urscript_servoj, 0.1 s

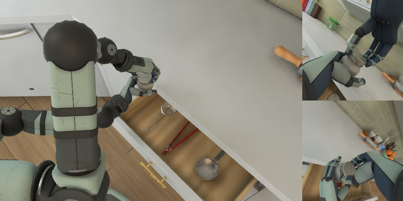R joints 146 6 14 114 54 -19 59, 467 -316 1035, -1 -1 -100, 23 -97 1, 40, tips 18 11 105, 17 64 106, 3 64 105, -10 57 102. L joints 59 -17 74 66 -36 38 -31, 468 -336 995, 18 -98 -4, -98 -18 1, 62, tips 13 -5 104, 18 -82 105, 4 -75 105, -10 -74 102. Torso joints 764. Camera -26 -405 1758, 49 8 -87, 3 -100 -8
servoj([2.5425, 0.1015, 0.2492, 1.9813, 0.9426, -0.3272, 1.0355]) # right
rq_move(127) # right
set_thumb([0.018, 0.011, 0.105]) # right
set_index([0.017, 0.064, 0.106]) # right
set_middle([0.003, 0.064, 0.105]) # right
set_ring([-0.010, 0.057, 0.102]) # right
servoj([1.0230, -0.3049, 1.2916, 1.1482, -0.6255, 0.6568, -0.5420]) # left
rq_move(60) # left
set_thumb([0.013, -0.005, 0.104]) # left
set_index([0.018, -0.082, 0.105]) # left
set_middle([0.004, -0.075, 0.105]) # left
set_ring([-0.010, -0.074, 0.102]) # left
set_torso([0.764])

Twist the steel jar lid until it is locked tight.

rq_move(173) # right
set_thumb([0.016, 0.042, 0.096]) # right
set_index([0.016, 0.044, 0.100]) # right
set_middle([0.004, 0.054, 0.103]) # right
set_ring([-0.010, 0.056, 0.102]) # right
servoj([1.0227, -0.3060, 1.2907, 1.1469, -0.6263, 0.6579, -0.5424]) # left
rq_move(68) # left
set_thumb([0.013, -0.004, 0.104]) # left
set_index([0.018, -0.079, 0.105]) # left
set_middle([0.003, -0.074, 0.105]) # left
